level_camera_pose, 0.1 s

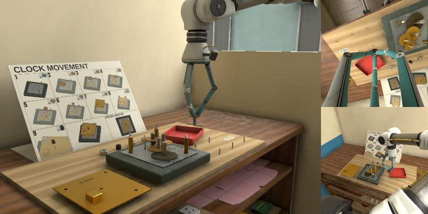R 104 191 894, 0 100 0, -100 0 4, 8, tips 0 -9 199, 10 6 199, -8 6 199. Base. Camera 320, 0 20 98, 100 0 0
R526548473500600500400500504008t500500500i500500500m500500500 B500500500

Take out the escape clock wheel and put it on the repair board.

R527556474500600500400500504000t500504499i493496498m505496498
